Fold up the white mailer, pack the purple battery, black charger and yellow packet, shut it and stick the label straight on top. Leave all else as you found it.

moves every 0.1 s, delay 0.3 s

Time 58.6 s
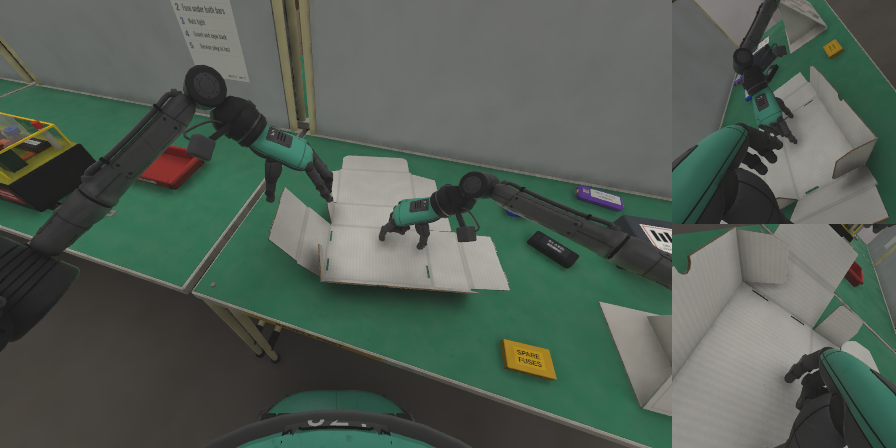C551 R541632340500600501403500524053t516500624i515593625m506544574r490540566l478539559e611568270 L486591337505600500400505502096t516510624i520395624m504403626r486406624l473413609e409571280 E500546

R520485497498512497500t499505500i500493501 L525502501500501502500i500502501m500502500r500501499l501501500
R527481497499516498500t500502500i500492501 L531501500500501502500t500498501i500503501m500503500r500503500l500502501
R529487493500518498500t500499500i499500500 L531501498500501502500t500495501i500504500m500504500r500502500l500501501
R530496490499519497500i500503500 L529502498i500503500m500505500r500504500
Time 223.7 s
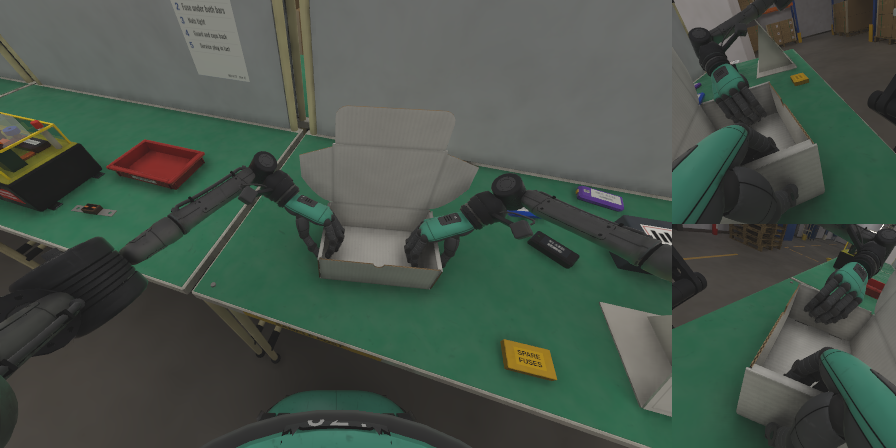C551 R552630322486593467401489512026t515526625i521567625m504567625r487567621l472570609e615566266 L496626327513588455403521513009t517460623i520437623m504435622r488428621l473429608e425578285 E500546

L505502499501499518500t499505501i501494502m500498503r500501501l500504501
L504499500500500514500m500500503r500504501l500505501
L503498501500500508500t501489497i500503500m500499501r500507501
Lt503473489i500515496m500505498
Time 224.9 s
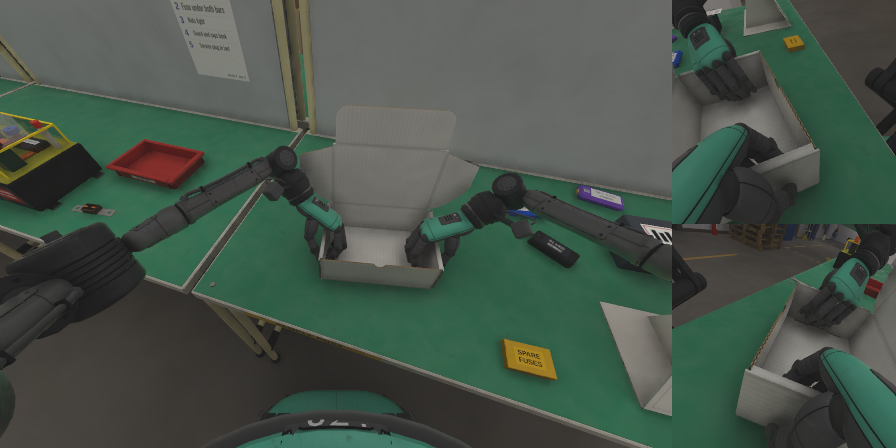C551 R552630322486593467401489512027t515525625i521567625m504567625r487567621l472570609e615565266 L496627325493590457401498512004t517458622i521439623m504438622r488438620l472432609e425575287 E500546

L498497503495498482500t503467481i500520492m501506498r500502500l501503499
L498497503496497486500r500502500e497504495
L497497504497495490500t502465479m500503498
Lt501465479r500502500l500501500
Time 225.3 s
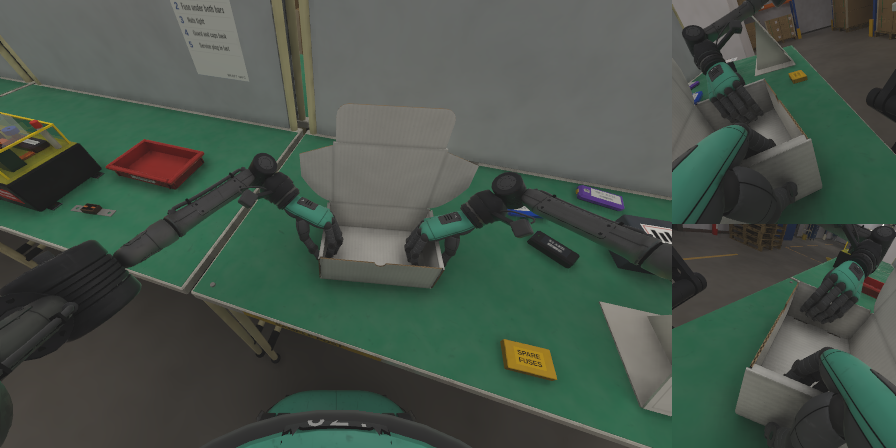C551 R552630322486593467401490512027t516526624i521567625m504567625r487567621l472570609e615565266 L496626325516588455404524514003t517458622i520439624m504440623r488440620l472435610e423579283 E500546

Rt499503500 L497497505497494495500t500465480r500502500
L497496505
hold
L497497504t500473486i499515494m500502499r500501500l501501500
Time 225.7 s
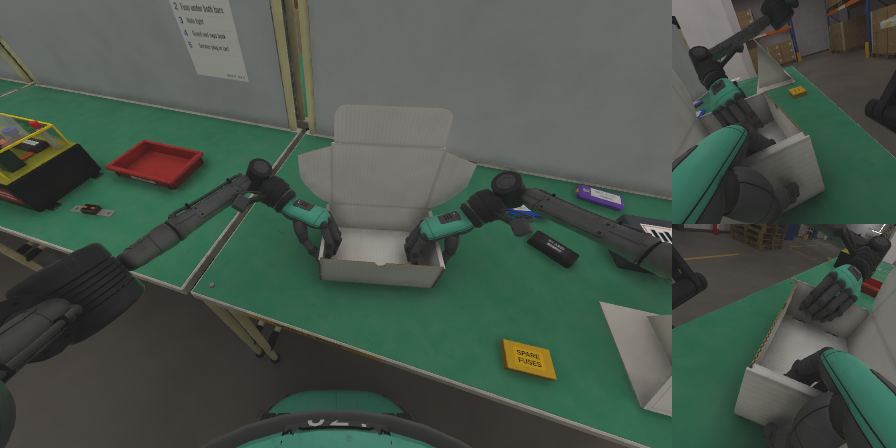C551 R552630322487593467401490511027t516525624i521567625m504567625r487567621l471569609e614565266 L496626324523585453407534515003t518458622i522440625m505441623r488442620l472436609e423579283 E500546

Rt498503500 L499498502499492499500t499490496i500505498m500501499
L500500501500491503500t500501500i500499500m500499500r500499500l500499500
Rt499504500 L502501499500491505500t500501500i500498500r500498500
L503502498500492506500t501500499i500497500m500498500r500497500l499498500
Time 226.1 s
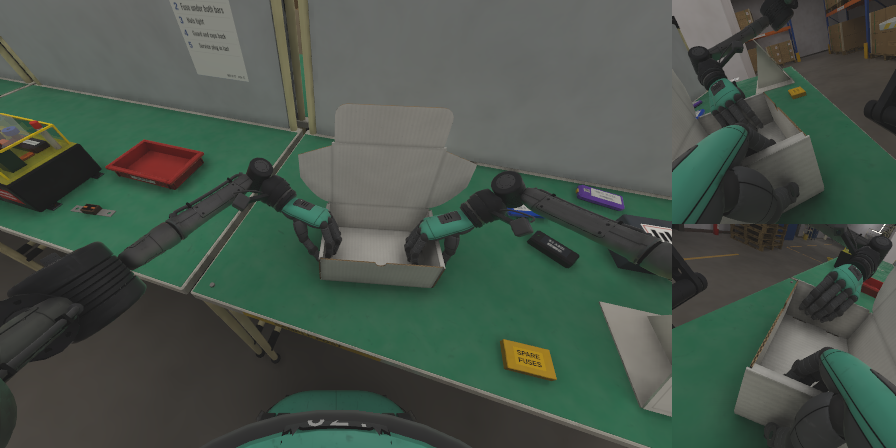C551 R552630322487593467401490511027t516525624i521567625m504567625r487567621l471569609e614565266 L496626324523585453407533515004t518459623i521439625m504441623r488444620l472435609e424579283 E500546

L503504498502494510500m500498500r500498500l500498500
L503505499503496514500t499502501i500501501m500496503r500498501l501500500
Rt501505499 L502505500502498510500t499503501i500503501m500495503r500498501
Ll501500500
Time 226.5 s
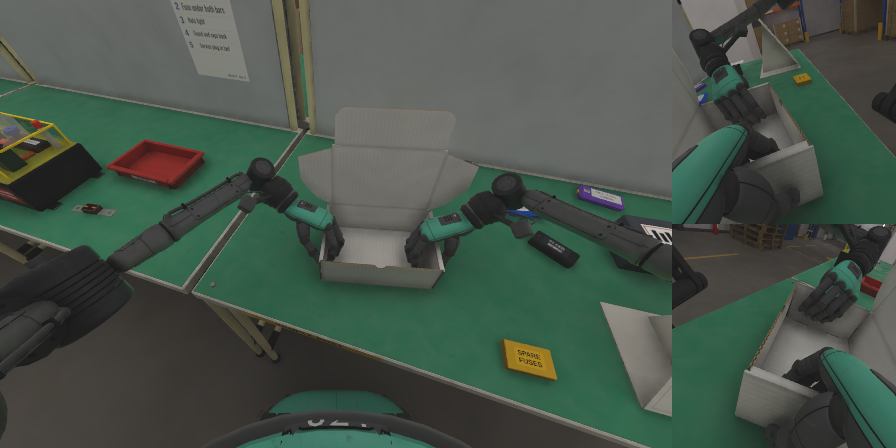C551 R552630322486593467401490512027t514525625i521567625m504567625r487567621l472570609e615565266 L497626324517588456403522509011t516464624i521437625m504439623r488441620l472434609e421579282 E500546

Rt501505498 L500503501i500506500l500499500
Rt502505498 L500503501499500500500t500493498i499505498m500503499
Lt502477491i499513495m500508497r500502499l499500500
Lt504464482i498519491m500511496r500504499l500501500
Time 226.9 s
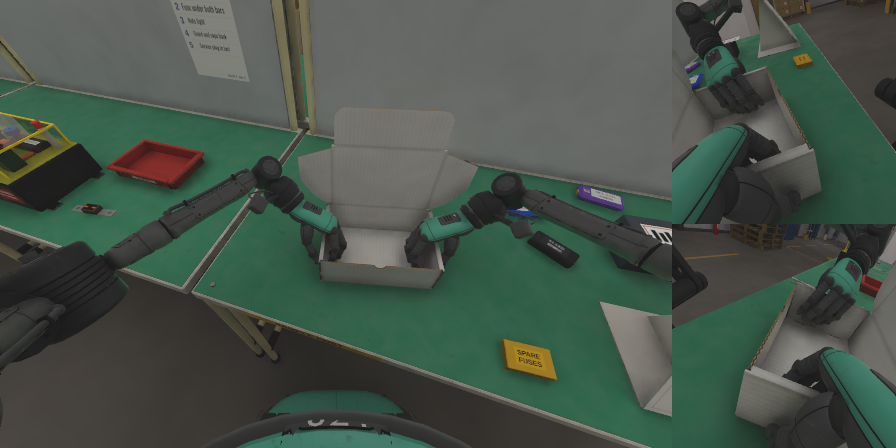C551 R552630322486593467401490512027t514525625i521567625m504567625r487567621l472570609e615565266 L497627323507591460401511507015t516466624i522439626m504434626r488438621l473434609e419577283 E500546

Rt502506499 L501505501t505462479i499519491m500510496r500505498l500502500
L501508501i499520491
L501510501r500503499l501502500
L501513500
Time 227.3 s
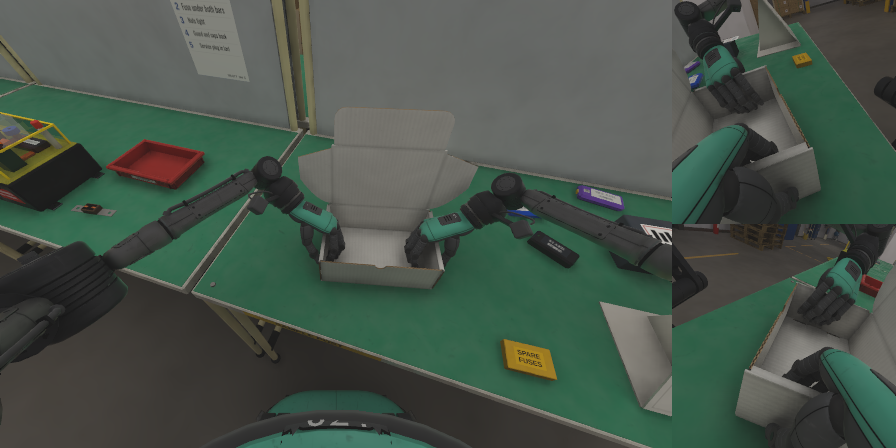C551 R552630322487594467401490511027t514525624i521567625m504567625r487567621l472570609e615565266 L497628323507591460401511507004t516461623i520443624m504442623r488441621l472434609e419577283 E500546

Rt502506499 L501515499t502464479r501501500l500502500
L501516498t501471486i493514494m500503499l500501500
L500517498t499490496i497505498m500501499r500501500l500499500
L500518498t499501500i500499500m500499500r499500500
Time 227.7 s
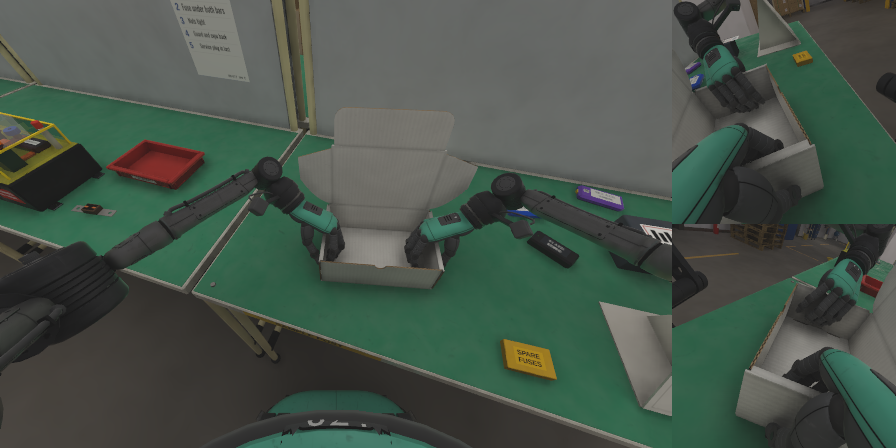C551 R552630322487594467401490511027t515526624i521567625m504567625r487567621l472570609e615566266 L497628325507592462401511508003t519462623i528444624m504443623r487443620l473436609e420578283 E500546

Rt502507499 L501519498t499502500m500499500r499499500l500497500
L500519499t499501500i502498500m500497500r500497500l500497500
Lt499500499i501497500m500497500r500496500l500496500
Rt503506499 L498516498t498501500i500496501m500497501l501498500
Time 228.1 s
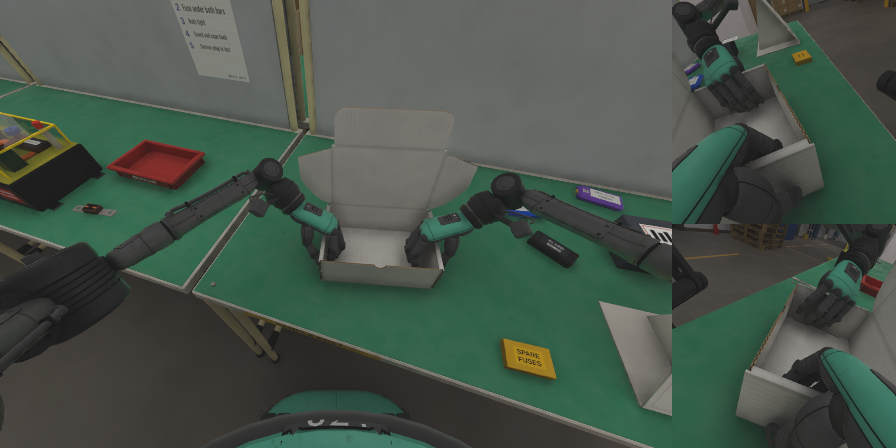C551 R552630322487593467401490511026t515526624i521567625m504567625r487567621l472570609e615566267 L497629325507593463401511508007t520465624i527443625m504443622r487443620l472436609e420578283 E500546

Lt498501500i499497500m500499501l501500500
Lm500501501l501502500
Ll501502500
Lt499499499
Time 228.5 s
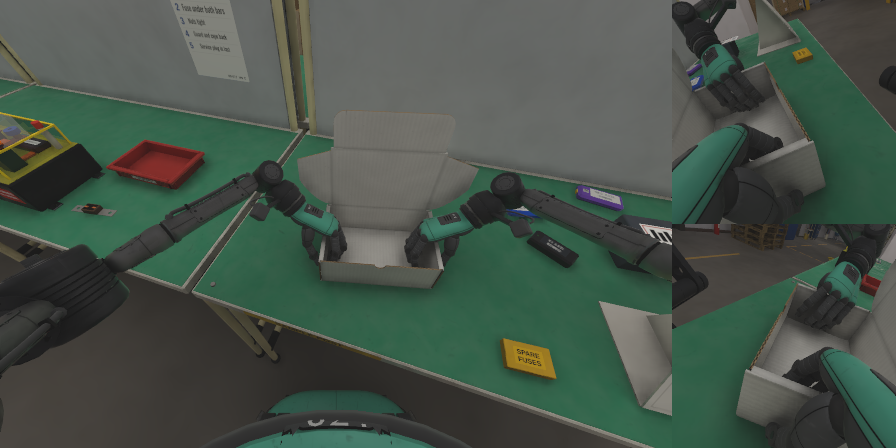C551 R552630322487593467401490511026t515526624i521567625m504567625r487567621l472570609e615566267 L498630325508593465401512508013t519468624i528440625m504439623r487439620l471432609e419578282 E500546

Rt502506499
L496515498
R503510498493501501500 Lt498501499i499497500m500497500r500498501l501498500
R505505498493498501500 L496506498t497502500i497497501m500496501r500497501
R507497498494496501500t502502499i500503500m500503500r500503501l501503501 L496495498t496504501i496495501m500494501r500495501l501496500
R506483498500498498500t501500500 L497486498496499502500t498504501i497496501m500494501r500495501l501496500
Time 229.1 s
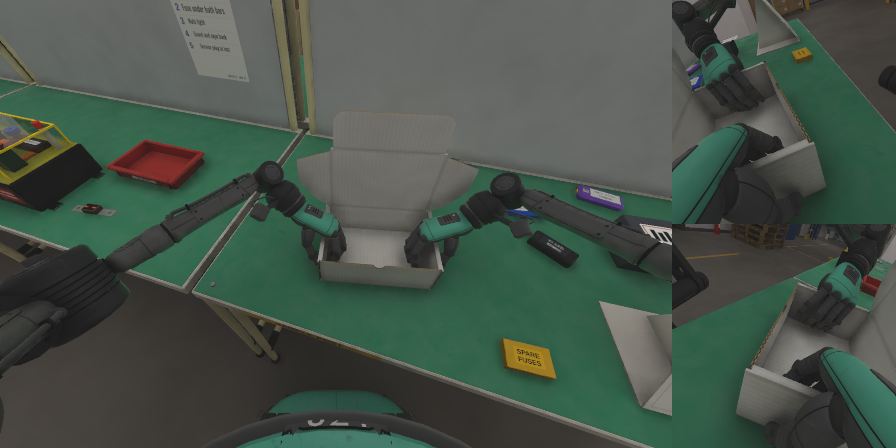C551 R552630322487593467401490511025t515527624i521567625m504567625r487567621l472570609e615566267 L498630325508593465401511509015t518469623i527439624m504441624r487439620l471435609e419578282 E500546

R502469498508501496500t500497500 L499479498503499502500t500504501i497496500m500495501r500495501l501496500
R498463498512502495500t498492501i500503500m500504500r500504500l500503500e517476487 L501474497507499502500t501504501i498496500m500495501r500495500l501496500
R497466499512501495500i500502500m500502500r500502500l500502500 L501474497509499503500t500502500i498498500m500498500r500498500l501498500e487487500
R497472502511501496500t498492500i500504500m500505500r500505500l500505500 L501476500509499502500t500504500i499496500m500496500r500496500l500496500e488487501
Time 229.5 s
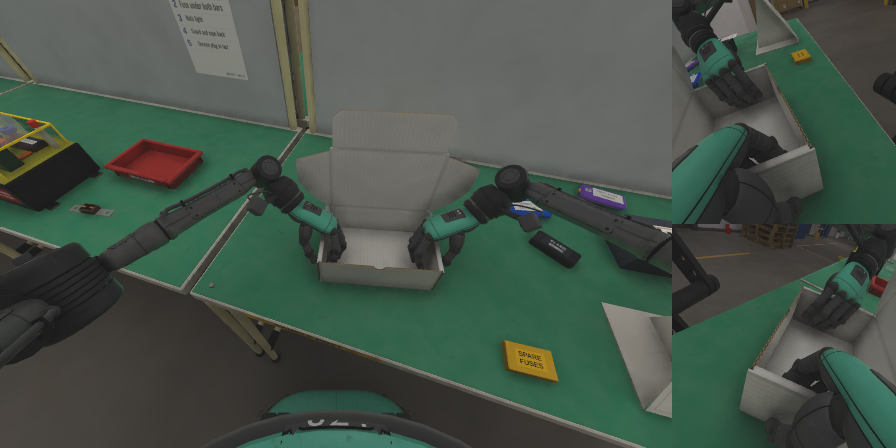C551 R554625320491594468400493506025t517529624i521570625m504569625r487570622l472572610e615564264 L496626322505593463401509508024t515473624i523433626m504434625r487433621l472431609e418577280 E500546

R497477505511501497500t499496500i500502500m500502500r500502500l500502500 L502478502510499502500t500502500i499499500m500499500r500499500l500499500
R496479506511500498500t500494500i499505500m500505500r500505500l500505500 L504479503510500502500t500505500i500495500m500495500r500495500l500495500
R497479505510500498500 L505478504511500501500t500502500i500498500m500498500r500498500l500498500
R498487502506500498500t500497500 L504477505511500501500t500506500i500494500m500494500r500494500l500494500
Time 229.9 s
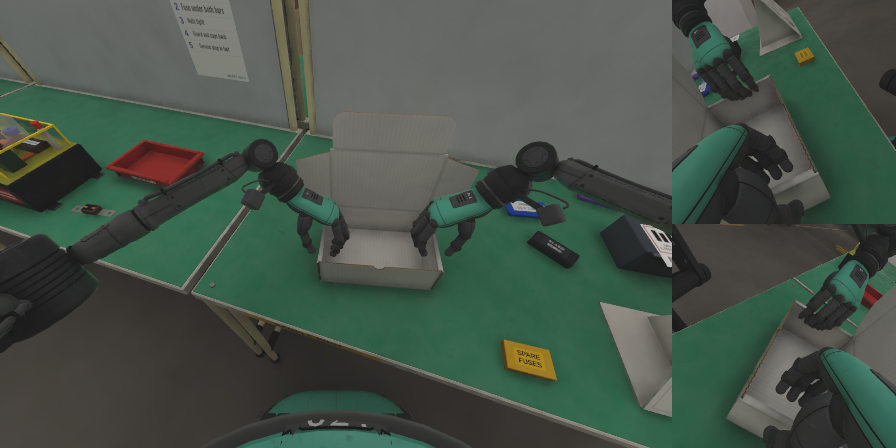C551 R553612321497599485400499507037t515521624i522573625m504573625r487574622l472576610e621555260 L497616323502597476400504508032t515477624i521430625m504430625r487429622l473427609e412573281 E500546

L503479504510500501500
L502487503507500500500
hold
hold
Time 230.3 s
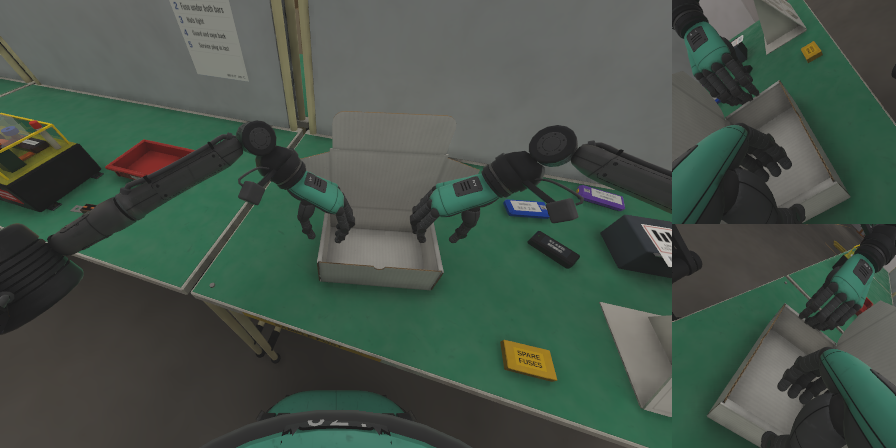C551 R552605323500600497400501507046t515517624i521577625m504577625r487577622l472580610e623552258 L498606326500600492400501508041t515481624i521425626m504425625r487425622l472422609e410569282 E500546

R500500500
hold
hold
R500500499 L500501499
R500499498 L500501498
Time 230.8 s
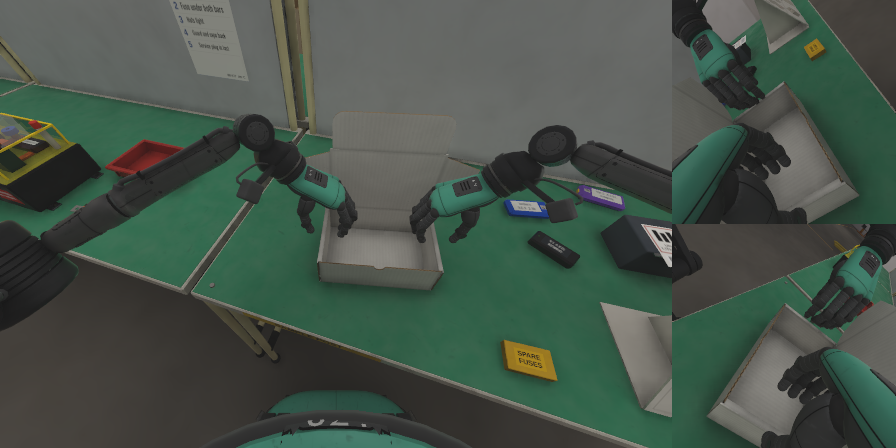C551 R552605323500600497400501507046t515517624i521577625m504577625r487577622l472580610e623552258 L499604326500600497400501508046t515484625i521423625m504423625r487422622l472420609e409568282 E500546

R500499498
R500499499
hold
hold
R508493484501500500500 L488486489500492500500
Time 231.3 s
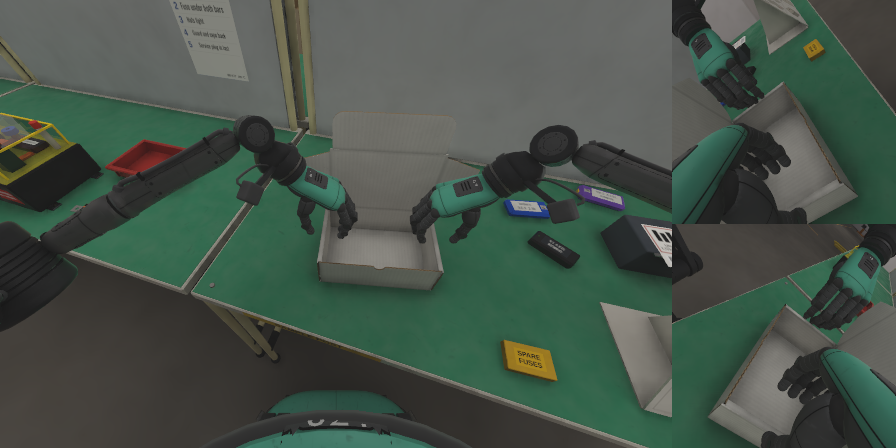C551 R552605323500600497400501507046t515517624i521577625m504577625r487577622l472580610e623552258 L499604326500600496400501508046t515484625i521423625m504423625r487422622l472420609e409568282 E500546

R516487467 L477472479501485500500
R519484458 L472464479501482500500
R519484458 L472465486500482500500
R520484461 L472466500500482501500
R519486465 L472467511500483501500
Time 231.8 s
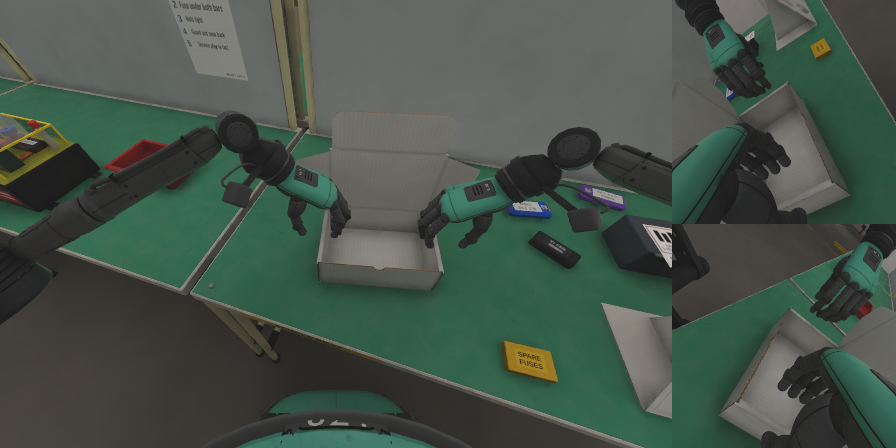C551 R555602316500600498400500507046t515517624i521577625m504577625r487578622l472580610e627548250 L494599321501600497400501497046t515484625i521423625m504423625r487422622l472420609e402566276 E500546

R511491478 L472466520500483500500
L472466524500482500500
R500500499 L472466527501482501500e493481499
L473466528501483501500
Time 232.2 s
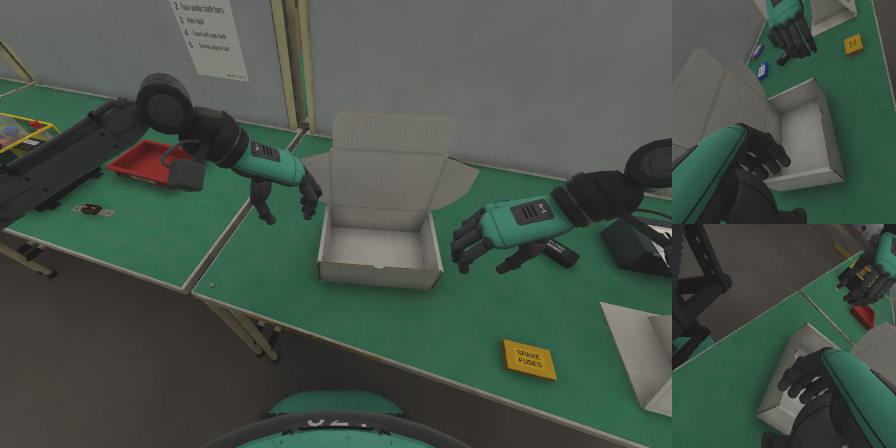C551 R563596300500600498400500507046t515517624i521577625m504577625r487578622l472580610e631534233 L482584321501600498404500471046t515484625i521423625m504423625r487422622l472420609e391558270 E500546

L473466528500483500500
L473467527500483500500
L472467527501483501500
L472466528501483501500
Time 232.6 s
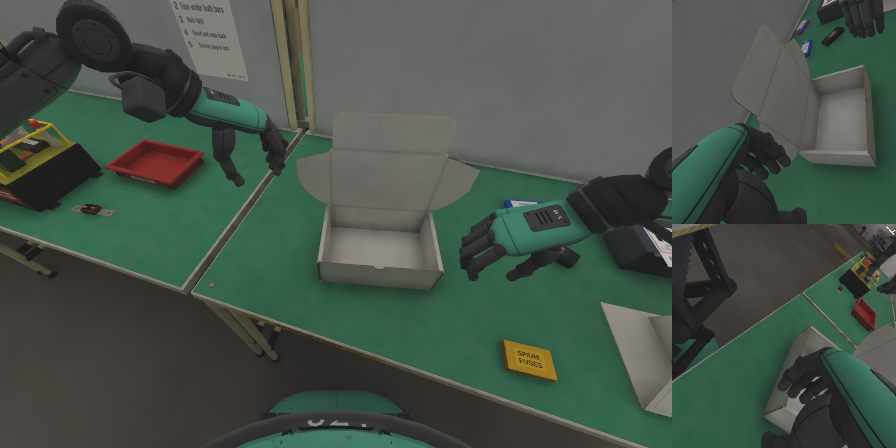C551 R564595298500600498400500507046t515517624i521577625m504577625r487578622l472580610e631533230 L470570332501600499415500447046t515484625i521423625m504423625r487422622l472420609e389551269 E500546

L473466528501482501500
L475469526501484501500
L484481516500490501500
hold
